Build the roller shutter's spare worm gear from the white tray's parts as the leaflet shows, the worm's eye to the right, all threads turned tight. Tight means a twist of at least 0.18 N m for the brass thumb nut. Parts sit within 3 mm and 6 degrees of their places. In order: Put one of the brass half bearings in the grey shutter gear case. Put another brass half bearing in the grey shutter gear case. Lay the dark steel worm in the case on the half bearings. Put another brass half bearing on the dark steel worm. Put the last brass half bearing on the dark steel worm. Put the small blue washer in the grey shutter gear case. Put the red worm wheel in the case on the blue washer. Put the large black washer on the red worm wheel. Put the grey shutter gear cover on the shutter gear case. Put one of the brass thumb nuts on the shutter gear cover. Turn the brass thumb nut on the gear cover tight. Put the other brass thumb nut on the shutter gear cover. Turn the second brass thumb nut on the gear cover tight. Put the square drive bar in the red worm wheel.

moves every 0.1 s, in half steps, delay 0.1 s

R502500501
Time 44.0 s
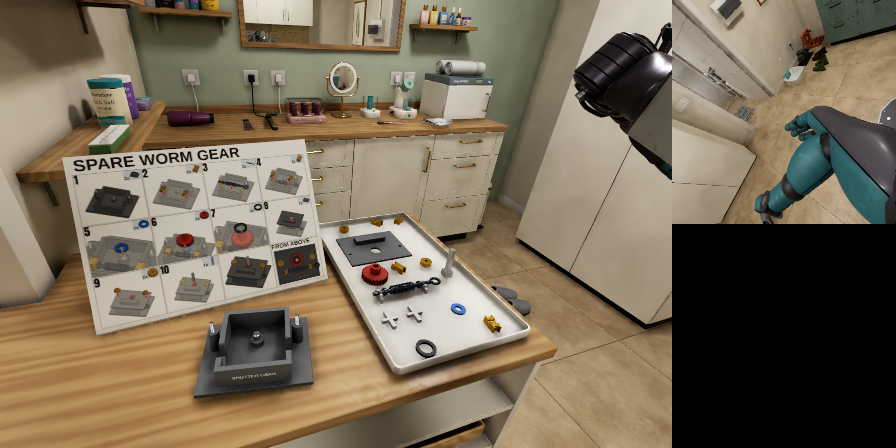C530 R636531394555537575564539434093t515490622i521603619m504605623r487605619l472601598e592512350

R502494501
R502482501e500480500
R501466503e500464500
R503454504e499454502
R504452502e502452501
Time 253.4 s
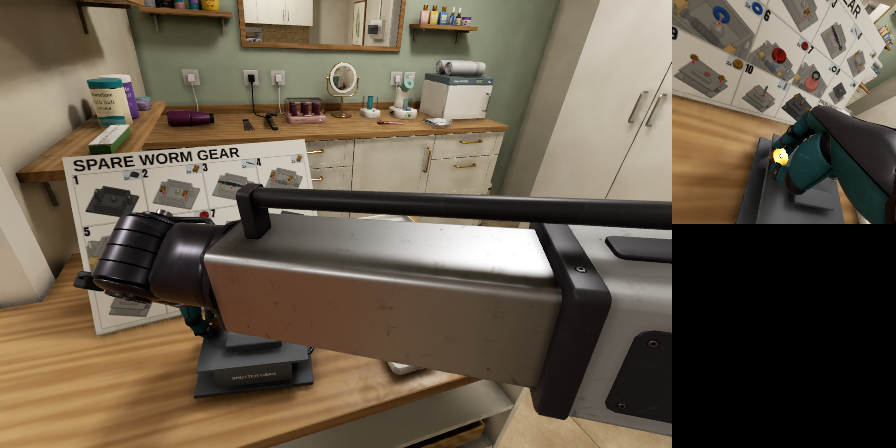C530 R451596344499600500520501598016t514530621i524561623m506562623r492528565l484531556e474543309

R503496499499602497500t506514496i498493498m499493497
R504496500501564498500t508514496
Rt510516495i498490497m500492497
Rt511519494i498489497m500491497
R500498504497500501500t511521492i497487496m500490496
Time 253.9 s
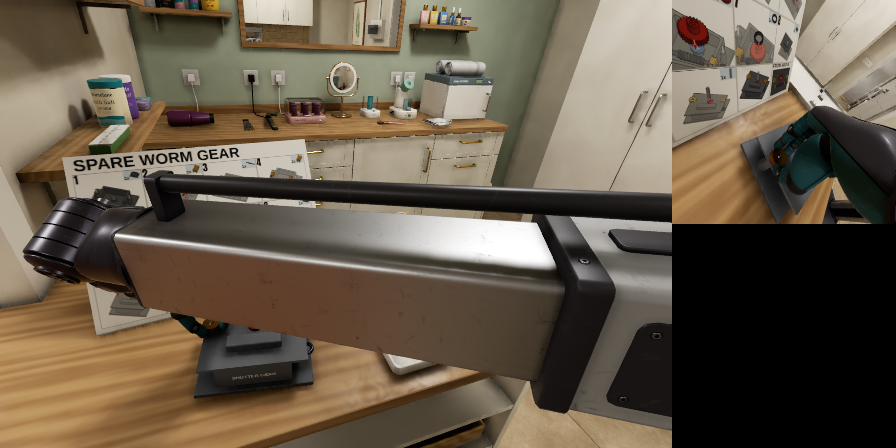C530 R451596343500600501578499563016t510530621i524561623m506561622r492528565l484531556e457543315

hold
Rt512521492
Rt509516494i498490497m500493497
Rt503506498i499497499m500498499r500500499
R499498502500498500500t500499500i500501500m500501500r500501500
R499498502500496500500r499500500
R501498503499490502500t501499500i500501500r500500499
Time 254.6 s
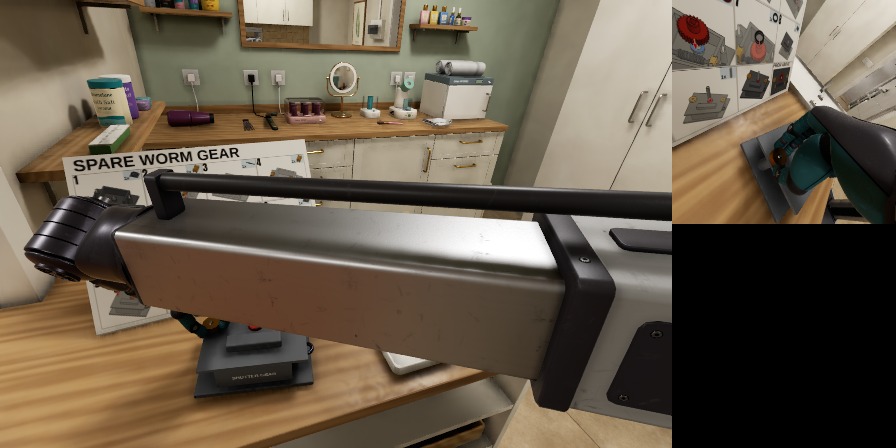C530 R451595343500600500577500563017t510530621i524562623m506562623r492528565l484531556e456543316

R501498503499476502500t501499500m500500499r500500499
R501498503500458500500t501497500i500503500m500502500
R501498503500428500500t502494500i500507500m500509500r500500503l500499503
R502498501499402502500t503493500i500509500m500512500r499501507l499500508
R504498500501392503500t504495500m500508500r499501505
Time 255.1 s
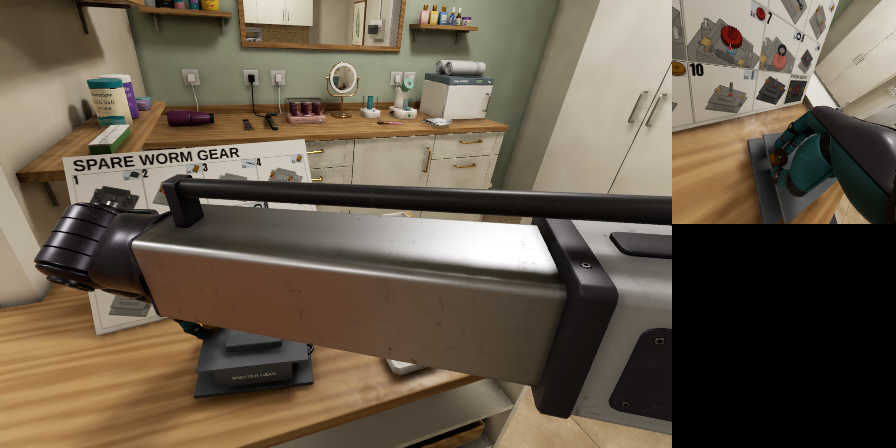C530 R451595344500600499552500586025t511526621i524566623m506566623r492529566l484530557e464543311

R504498502501388503500t503500500i500502500m500501500r499500503l499502510
R502500501501388503500r500501503
R502500501501390503500i499500500m500499500r500502506l500502507
R504498502501392503500t501504500i500497500m500497500
R504498502501400503500i500497500m500495500
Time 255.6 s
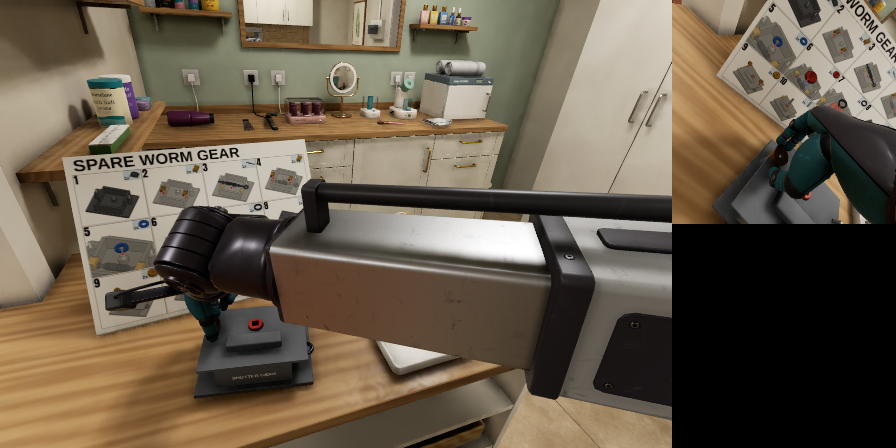C530 R451596344501600500453501589034t514523621i524572623m506572623r492530575l482531568e490542312

R503496504500436504500
R501496503498474504500t500503501i500497500m500495500
Rt500503501i500497500m500495500
Ri500497500m500495500
R504500502499504502500t500499500i500497500m500495500
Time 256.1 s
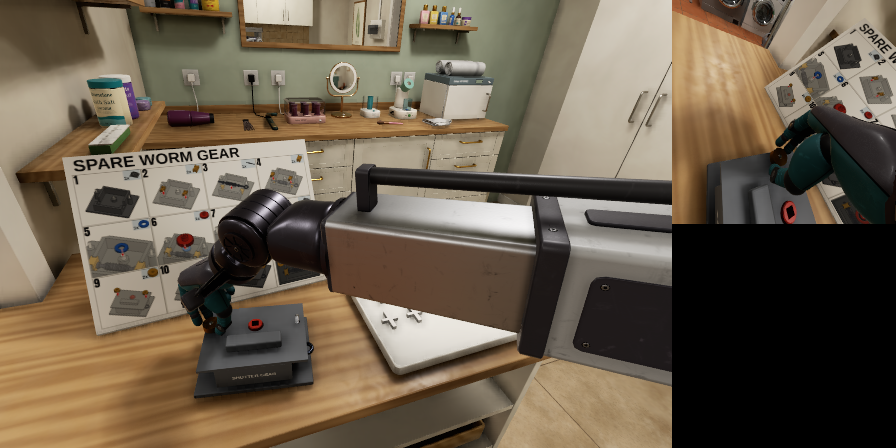C530 R451595344500600500417500555024t515527622i524567623m506565623r492531578l482532570e499542321

R502500501500506500500t500499499i500497500m500495500
R502500501500512500500i500497500m501500500
R502498501500520500500i500497500
R504498502500540500500i500496499m500501499
R504500502500562500500t500503500i499500500m499496499
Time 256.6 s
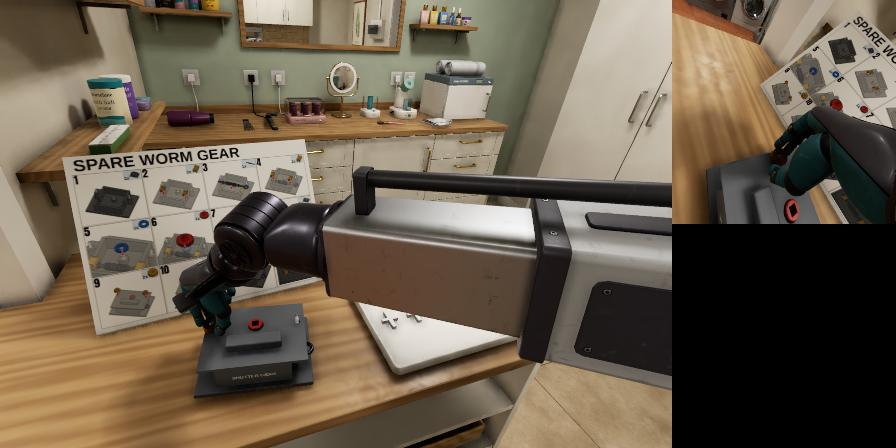C530 R451595344500600500422500563022t515527622i524563623m507563623r492531578l482532570e498542319

R502500501500572500500t501512497i499496499m499491497r500499497l501500498
R502498501500572500500t502520494i498492498m499487495r500499496l501499496
R502498501500548500500t503521492i498489497m500486494r500499496l502499496
R502498501501518498500i498489497r500499496l502499496
Ri498489497r500499496l502500496
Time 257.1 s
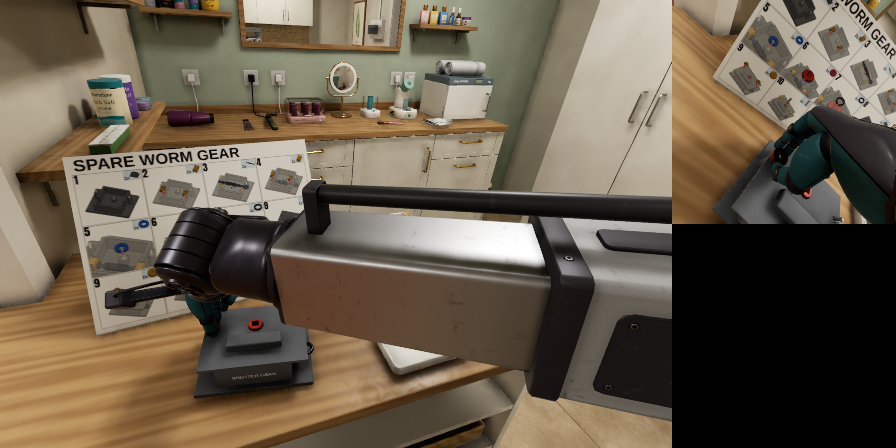C530 R451596344499600500468500595017t513530621i524562623m506562623r492531575l482531567e488542311

Rr500499496l501499496
R502498501500504500500m498486494r500499496l501499496
R502498501500528500500t506520492r500499496l501499496
R504498502500556500500r500499496
R502498501500572500500t507520493m500487495r500499496
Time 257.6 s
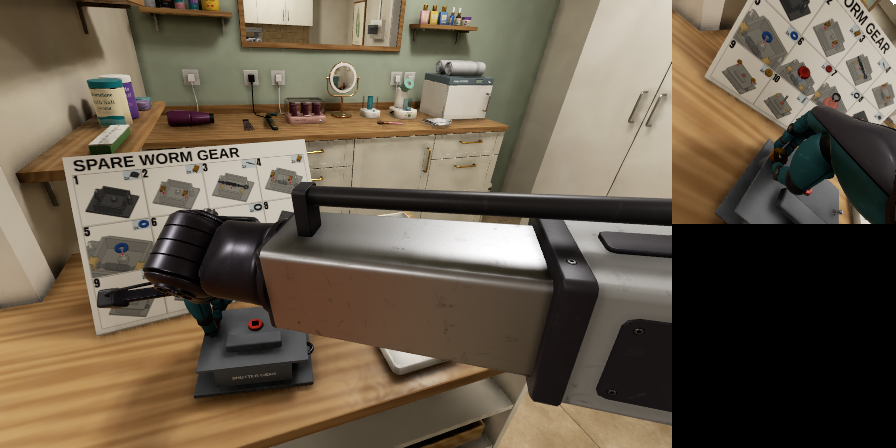C530 R451596344500600500472500596016t513531621i524562623m506562623r492529570l484530561e485542310

R500498500500572500500t508520493r500499496l500501499
R499498502498546499500
R499498502498518499500t512520492r500500497l500501499
hold
Rt515520492i497489497r499501498
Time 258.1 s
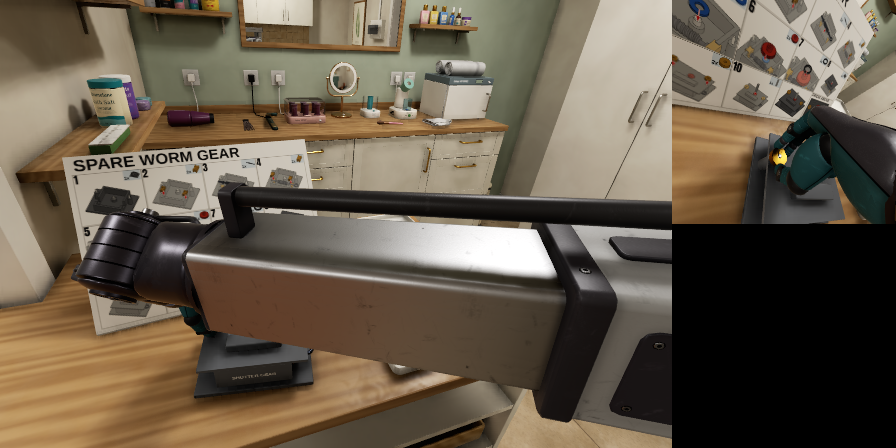C530 R451595344500600500523500597014t508531621i524561622m506560623r492528566l483530558e473543309

Rt512516495i498491498m499491496
Rt505506498i499497499m500496498r500500499
R499498502500498500500t499500500i500500499m500501500r500500501
R499498502500496500500t500499500i500501500
R499498502499492502500t500501500i500499500
